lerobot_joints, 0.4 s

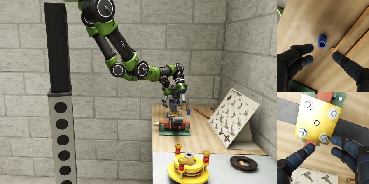R joints -25 33 57 -36 -103 -73, 615 -41 1018, 0 4 -100, -6 100 4, 27, tips 0 -23 146, 12 22 147, -12 21 147. L joints -3 21 64 -11 -46 -162, 657 211 940, 0 0 -100, 98 18 0, 33, tips 0 26 146, 12 -25 146, -12 -24 146. Torso joints 830. Base. Camera -45 -1309 1435, 28 93 -23, 96 -28 1
{"right_j1.pos": -24.6, "right_j2.pos": 33.2, "right_j3.pos": 57.4, "right_j4.pos": -36.1, "right_j5.pos": -103.2, "right_j6.pos": -73.3, "right_grip.pos": 21, "right_thumb_x.pos": 0.0, "right_thumb_y.pos": -22.5, "right_thumb_z.pos": 145.6, "right_index_x.pos": 11.5, "right_index_y.pos": 21.5, "right_index_z.pos": 146.9, "right_middle_x.pos": -11.5, "right_middle_y.pos": 21.2, "right_middle_z.pos": 146.5, "left_j1.pos": -2.5, "left_j2.pos": 20.7, "left_j3.pos": 64.1, "left_j4.pos": -11.4, "left_j5.pos": -46.0, "left_j6.pos": -162.2, "left_grip.pos": 26, "left_thumb_x.pos": 0.0, "left_thumb_y.pos": 25.6, "left_thumb_z.pos": 145.6, "left_index_x.pos": 11.5, "left_index_y.pos": -24.5, "left_index_z.pos": 146.3, "left_middle_x.pos": -11.5, "left_middle_y.pos": -24.3, "left_middle_z.pos": 146.5, "t1.pos": 829.8, "forward.pos": 0.0, "left.pos": 0.0, "turn_left.pos": 0.0}

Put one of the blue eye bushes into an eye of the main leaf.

{"right_j1.pos": -24.6, "right_j2.pos": 33.2, "right_j3.pos": 57.5, "right_j4.pos": -36.1, "right_j5.pos": -103.2, "right_j6.pos": -73.3, "right_grip.pos": 21, "right_thumb_x.pos": 0.0, "right_thumb_y.pos": -22.7, "right_thumb_z.pos": 145.8, "right_index_x.pos": 11.5, "right_index_y.pos": 21.2, "right_index_z.pos": 147.1, "right_middle_x.pos": -11.5, "right_middle_y.pos": 21.1, "right_middle_z.pos": 146.6, "left_j1.pos": -2.5, "left_j2.pos": 23.9, "left_j3.pos": 50.3, "left_j4.pos": -14.1, "left_j5.pos": -35.6, "left_j6.pos": -158.7, "left_grip.pos": 26, "left_thumb_x.pos": 0.0, "left_thumb_y.pos": 25.6, "left_thumb_z.pos": 145.5, "left_index_x.pos": 11.5, "left_index_y.pos": -24.6, "left_index_z.pos": 146.2, "left_middle_x.pos": -11.5, "left_middle_y.pos": -24.0, "left_middle_z.pos": 146.4, "t1.pos": 829.8, "forward.pos": 0.1, "left.pos": 0.0, "turn_left.pos": 0.0}
